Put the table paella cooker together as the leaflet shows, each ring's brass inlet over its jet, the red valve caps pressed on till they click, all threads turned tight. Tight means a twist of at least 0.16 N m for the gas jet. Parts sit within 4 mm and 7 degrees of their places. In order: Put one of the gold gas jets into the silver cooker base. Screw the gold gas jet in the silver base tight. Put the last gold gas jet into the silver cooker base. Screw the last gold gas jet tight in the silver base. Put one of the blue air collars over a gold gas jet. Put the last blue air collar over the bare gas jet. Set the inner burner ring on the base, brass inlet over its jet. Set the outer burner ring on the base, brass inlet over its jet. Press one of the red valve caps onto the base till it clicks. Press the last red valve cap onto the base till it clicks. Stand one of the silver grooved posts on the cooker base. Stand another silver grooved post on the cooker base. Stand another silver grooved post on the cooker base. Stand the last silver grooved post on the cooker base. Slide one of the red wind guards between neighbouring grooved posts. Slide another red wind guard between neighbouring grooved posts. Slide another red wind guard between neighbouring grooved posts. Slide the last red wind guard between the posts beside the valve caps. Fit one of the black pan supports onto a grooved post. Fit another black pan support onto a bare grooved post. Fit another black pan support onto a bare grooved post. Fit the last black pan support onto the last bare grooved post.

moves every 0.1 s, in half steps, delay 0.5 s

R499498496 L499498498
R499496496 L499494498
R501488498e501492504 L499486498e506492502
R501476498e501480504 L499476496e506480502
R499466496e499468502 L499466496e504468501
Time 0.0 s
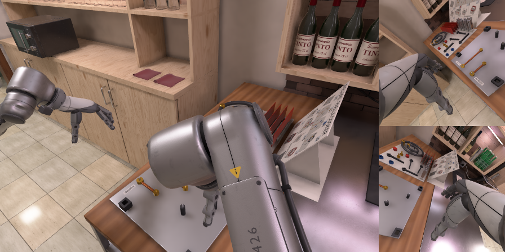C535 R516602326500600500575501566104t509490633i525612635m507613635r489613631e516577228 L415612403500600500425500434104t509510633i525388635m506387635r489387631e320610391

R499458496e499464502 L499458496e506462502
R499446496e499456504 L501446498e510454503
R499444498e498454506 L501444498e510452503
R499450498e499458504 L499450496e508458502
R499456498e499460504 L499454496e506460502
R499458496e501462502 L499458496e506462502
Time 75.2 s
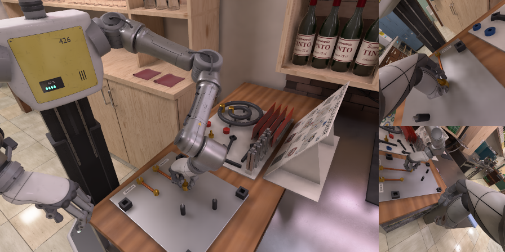C535 R429615327500600500600500505038t514524634i525578635m506578635r489578631e316573312 L489661388500600499582500442015t516464633i525433635m506433635r489456566e509578451

L496500501500550500500t501480493i498510497
L496498501500548500500t501480493r500498499
L494498500499548498500t501480493i498508498e490492476
L495498503499546498500t501480493i498509497
L497498503500530500500t501480493
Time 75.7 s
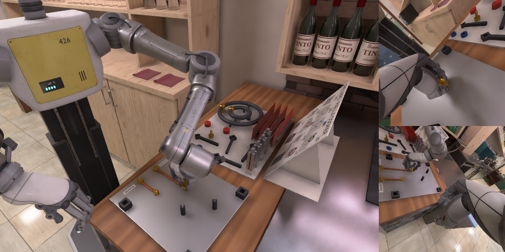C535 R429615327500600500600500505038t514524634i525578635m506578635r489578631e316573312 L489661388500600500551500414015t516464634i526434635m506432635r489455562e506577444

Lt500480493i498511496m500508497
L501498502500502500500t500480493
Lt500480493
Lt500480493i497511496
Lt500480493
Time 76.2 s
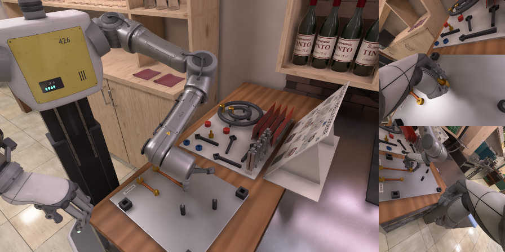C535 R429615327500600500600500505038t514524634i525578635m506578635r489578631e316573312 L489661388500600499513499401014t516464634i526433635m506434635r489453560e505576439

Lt500490497i499506498m500504498
Lt500501500i501500500m500501500
Lm500499500
Li500499500
Lt500500499m500499500
Lt500501500i500499500m500499500
Lt499504500i500495500m500495500
Lt499507501i499494500m501492500r500502505
hold
Lm501497500r500501506
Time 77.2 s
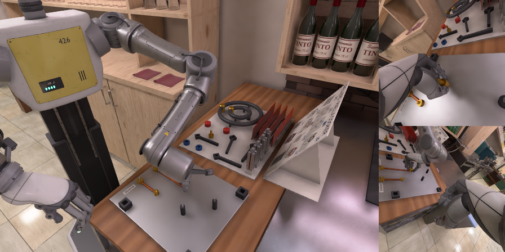C535 R429615327500600500600500505038t514524634i525578635m506578635r489578631e316573312 L489661387500600500511500401019t516466633i527431635m505432635r489453560e504575439

Lm501500500r500501506
Lr500501505
L499498504m500501500
L499496504r500501502
L499494504
L499494502
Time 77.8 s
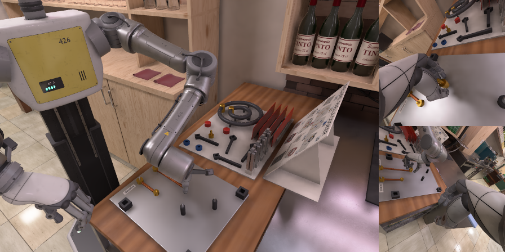C535 R429615327500600500600500505038t514524634i525578635m506578635r489578631e316573312 L489661387500600500511500401032t515473634i526425635m506424635r489455566e504575439

hold
L499496502
hold
hold
hold
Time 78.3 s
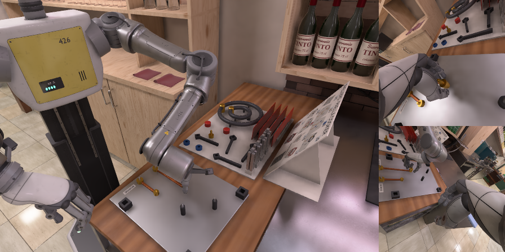C535 R429615327500600500600500505038t514524634i525578635m506578635r489578631e316573312 L489660388500600500511500401032t515473634i526425635m507425635r489457571e505575439

L501502502500462500500t500498500
L501506502500426500500t501494499i499503500m500502500r500500499
L501506504500406500500t500498500i500501500m500501500r500499500e510514530
L501502504500404500500t500497500i500501500m500501500
L503498505498404501500t500502500m500501500
L500498506498410501500i500501500
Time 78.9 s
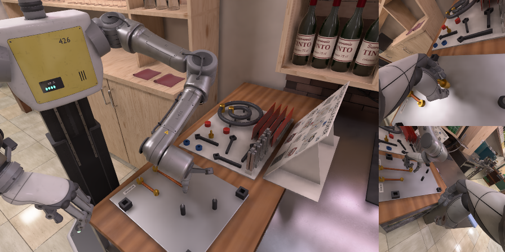C535 R429615327500600500600500505038t514524634i525578635m506578635r489578631e316573312 L489660388500600500511500401032t515473634i526425635m507425635r489457571e505575439

L500498506499440502500r500501500
Le505500512
hold
L498498499
hold
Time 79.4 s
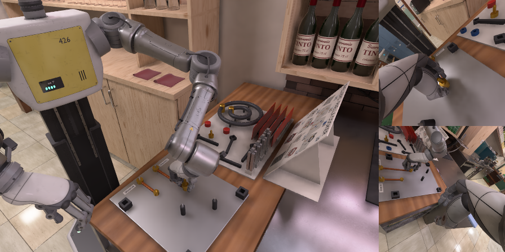C535 R429615327500600500600500505038t514524634i525578635m506578635r489578631e316573312 L489661387501600500575499434027t515470634i526427635m507427635r489456571e508578448

hold
Lt500497500i500503500m500503500
Lt501496500i500505500m500505500
Li500505500
Lt501497500i500505500m500505500
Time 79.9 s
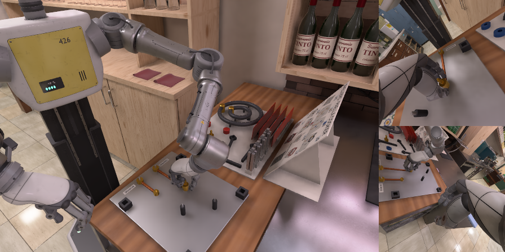C535 R429615327500600500600500505038t514524634i525578635m506578635r489578631e316573312 L489661388500600500590500456028t515472634i526428635m507427635r489457571e510578453

Lt500497501i500500499m500505500
Li500499500m500499500
Lt500497499i499505499m500502499
Lt501490496i499509498m500506497r500500497
Lt501488496i499510498m500508497
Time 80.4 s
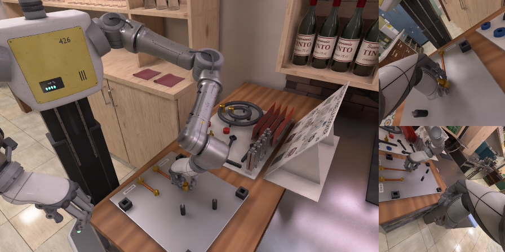C535 R429615327500600500600500505038t514524634i525578635m506578635r489578631e316573312 L489661388500600500590500456021t516468634i526431636m507431635r489457571e510578453

Lt501486496i498510497m500508497r500500497
L501498502498510499500t501484495i498510497m499508497r500500497
L501498502498526499500t501482494i498511496m499509496r500500497
L499498502500540500500t502480493i498513496m499510496r500500497
L499498502500548500500t501481493r500499497
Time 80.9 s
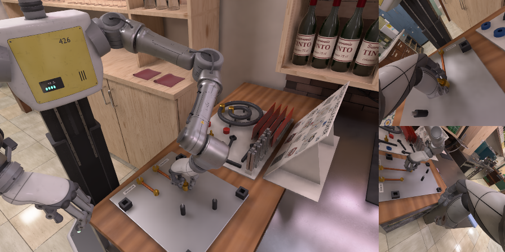C535 R429615327500600500600500505038t514524634i525578635m506578635r489578631e316573312 L489661388500600500590500456018t516466634i526432636m507433635r489457571e510578453

L499498502501548498500t501481493i498511496r500499497
L498498501501548498500t501481493m501509496r500499497e484494462
L499498502501548498500t501482493i498512496
L499498504500548500500t501482494r500499498
L501498504500550500500t501482494i497513496
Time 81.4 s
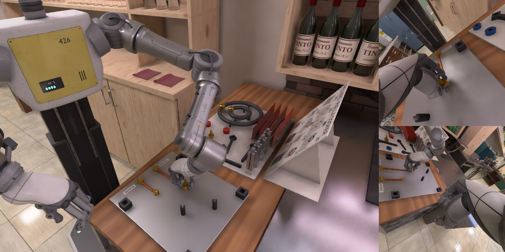C535 R429615327500600500600500505038t514524634i525578635m506578635r489578631e316573312 L489661388500600499582500442015t516465634i526434635m506434635r489457566e509578450

L501498504501550498500t501481494m501507497r500498499
L505498505499548498500t501480493i497516495m500507497
L505496505499548498500t501480493
L507496504501538498500t501480493i497517494m500505498
L509496505501520498500t500480493i497518494e497490489
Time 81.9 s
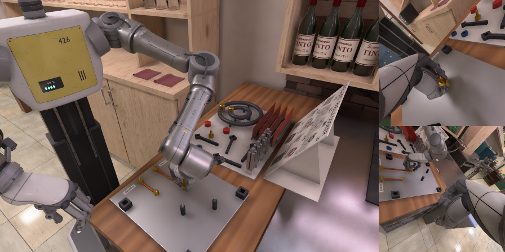C535 R429615327500600500600500505038t514524634i525578635m506578635r489578631e316573312 L488661387500600499551500414015t516465633i527433636m506436634r489455561e506577443

Lt500480493m501502499
Lt500480493
L510498503t500480493
Lt500480493
Lt500480493
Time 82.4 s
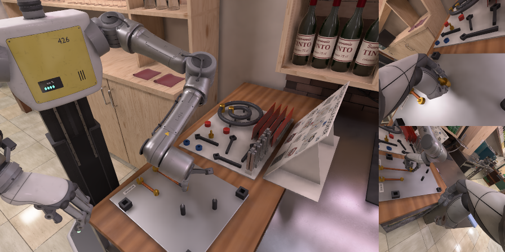C535 R428615327500600500600500505038t514524634i525578635m506578635r489578631e317573312 L487661387500600500513500401012t516464633i526431636m506440634r489453560e504577439

L501500502500500500500t500480493
Lt500480493
Lt500480493
Lt499480493
L499498502500500500500t499480493
Lt499480493m500501499
Lt499480493i497519493
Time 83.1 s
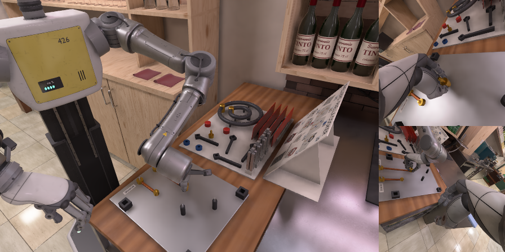C535 R429615327500600500600500505038t514524634i525578635m506578635r489578631e317573312 L487661387500600500511500401012t516464633i526431636m506440634r489453560e504576438

Lt499480493
L499498504500500500500t499481493
Lt499481493
Lt499480493m501501500
Lt499480493
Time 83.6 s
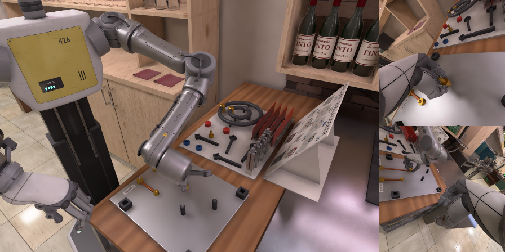C535 R429615327500600500600500505038t514524634i525578635m506578635r489578631e317573312 L487661387500600501512501401012t516464633i526431636m506440634r489453560e504576438

Lt499484495i497516495
Lt499494498i499506498m500500499
Lt500500499i500499500
Lt500501500m499499500
Li500499500
Lm500498500
Lt500502500i500498500m500496500
Lt499507500i499495500m500490501r500501503
Lt499509500i499495499m500488501r500502506
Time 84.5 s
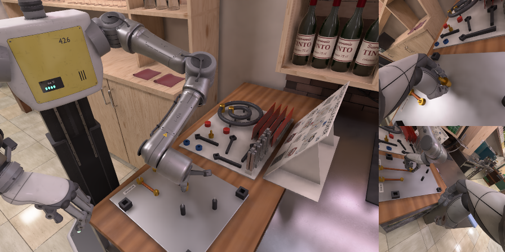C535 R429615327500600500600500505038t514524634i525578635m506578635r489578631e316573312 L487661387500600501512501401014t516465633i526430636m507439634r489453560e504576438

Lt499505500i499498499r500503507
Lr500502507
Lm501499501
L501498502r500500503
L505496504498502499500
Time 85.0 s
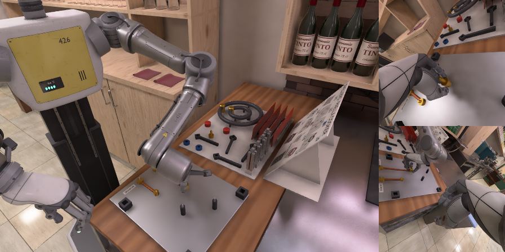C535 R429615327500600500600500505038t514524634i525578635m506578635r489578631e316573312 L487661387500600501512501401026t515470634i526426636m506432634r489454562e504576438

L511494505
L509492505498502499500
Le500488494
L499496502e499480489
Le498480487
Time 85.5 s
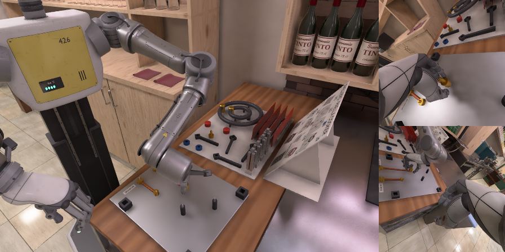C535 R429615327500600500600500505038t514524634i525578635m506578635r489578631e316573312 L487661387500600501512501401033t515474634i525425635m507425636r489457571e504576438

hold
hold
hold
L499476502
L502454507498498499500
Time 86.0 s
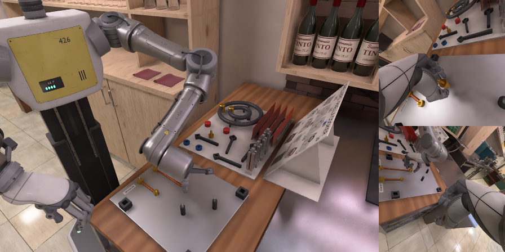C535 R429615327500600500600500505038t514524634i525578635m506578635r489578631e316573312 L489660388500600500511500401033t515474634i525425635m507425636r489457571e504573438

L510442532498490499500
L519448564500478500500
L533468595502464501500e545470592
L543492618501454502500e544480610
L546506630501450502500e539484627
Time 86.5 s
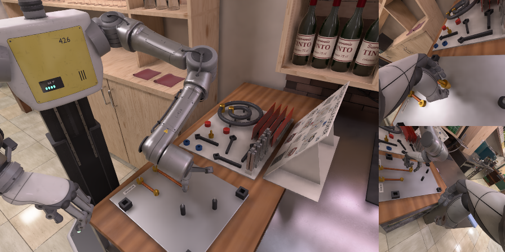C535 R429615327500600500600500505038t514524634i525578635m506578635r489578631e316573312 L489657387500600500511500401033t515474634i525425635m507425636r489457571e505571437

L546506632501450502500e529486631
L544504631501450502500e520482635
L542504629499450502500e510478632
L544504629500450500500e501474629
L542504629502450501500e492472616
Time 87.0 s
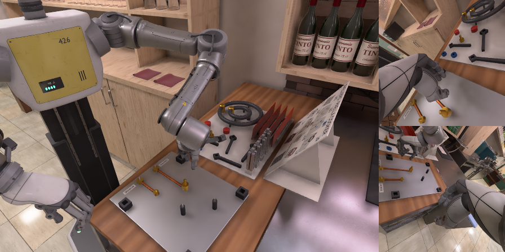C535 R429615327500600500600500505038t514524634i525578635m506578635r489578631e316573312 L496649407501600499537499407033t515474634i525425635m507425636r489457571e514563456

L542504622502452501500
L539506613502458501500
L530510592500466500500
L521512564500474500500
L510514536500486500500
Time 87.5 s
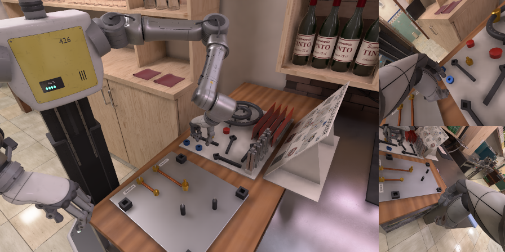C535 R429615327500600500600500505038t514524634i525578635m506578635r489578631e316573312 L507651440500600499573499432033t515474634i525425635m507425636r489457571e519557491

L504514516500494500500
L499510504
L498506501
L496502501
hold
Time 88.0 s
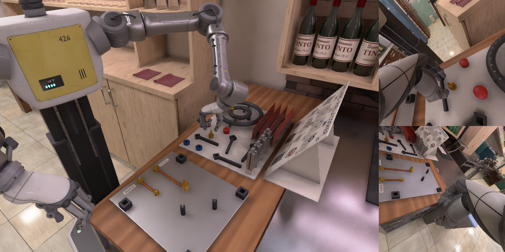C535 R429615327500600500600500505038t514524634i525578635m506578635r489578631e316573313 L515653464500600499591500458033t515474634i525425635m507425636r489457571e514551514

hold
hold
hold
hold
hold
